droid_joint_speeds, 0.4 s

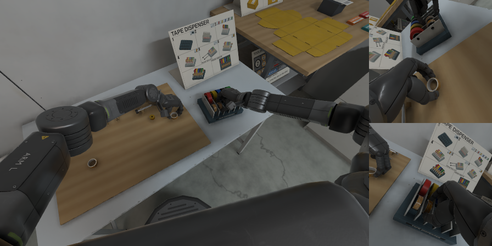R joints 50 61 -81 92 30 -19 61, 515 -298 68, 18 21 -96, 97 13 21, 19, tips 14 23 124, 14 70 125, 6 45 63, -11 43 56, -22 42 51. L joints 68 1 -102 42 111 -34 -44, 542 -78 24, 0 0 -100, -34 94 0, 30, tips 15 -20 125, 24 -65 126, 6 -66 125, -10 -40 62, -21 -39 56. Torso joints 350. Base. Head -13 56. Camera 65 -18 679, 53 -12 -84, -22 -97 0

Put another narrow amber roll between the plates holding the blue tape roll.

[-0.01, -0.01, 0.01, 0.00, -0.02, 0.00, 0.01, 0.79, -0.003, -0.042, 0.009, -0.006, 0.042, 0.010, 0.000, 0.000, 0.000, 0.000, 0.000, 0.000, 0.000, 0.000, 0.000, 0.13, 0.12, -0.05, 0.28, -0.08, 0.02, 0.23, 0.84, 0.000, 0.000, 0.000, 0.001, 0.003, -0.002, 0.000, 0.000, 0.000, 0.000, -0.001, -0.006, 0.000, -0.001, -0.007, 0.000, 0.000, 0.000, 0.000, 0.00, 0.00]
